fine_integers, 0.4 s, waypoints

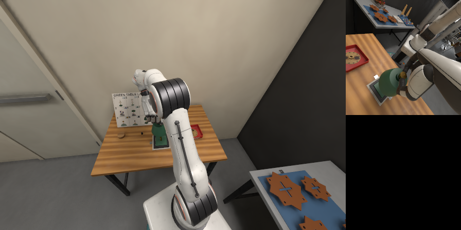R 524 -59 240, 0 0 -100, -100 -3 0, 10, tips 24 43 154, 26 86 156, 9 64 89, -15 61 80, -31 59 72. Camera 15 116 797, 64 -36 -68, -49 -87 0
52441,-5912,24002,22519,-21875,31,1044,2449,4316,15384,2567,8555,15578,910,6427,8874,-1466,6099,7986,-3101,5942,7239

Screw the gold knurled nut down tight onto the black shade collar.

52773,-5897,24022,13793,-28366,-150,0,2507,4827,15208,2605,8107,15387,911,6381,8907,-1458,6079,7992,-3026,5916,7287
